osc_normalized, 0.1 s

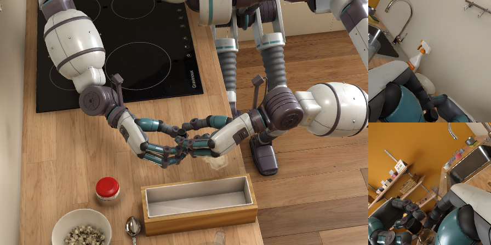R 660 -357 156, 17 96 -22, 98 -18 1, 26, tips 21 33 153, 30 78 155, 6 79 155. L 665 -345 197, -44 -83 -35, -88 47 0, 13, tips 21 -32 153, 24 -76 156, 9 -54 92. Camera 1590 -457 1418, -62 7 -78, 14 99 -2

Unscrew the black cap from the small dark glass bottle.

[0.000, 0.000, 0.000, 0.000, 0.000, 0.000, 0.82, 0.000, 0.000, 0.000, 0.000, 0.000, 0.000, 0.000, 0.000, 0.000, 0.000, 0.000, 0.000, 0.000, 0.000, 0.000, 0.66, -0.001, 0.011, 0.000, -0.002, -0.034, -0.007, 0.000, 0.000, 0.000]
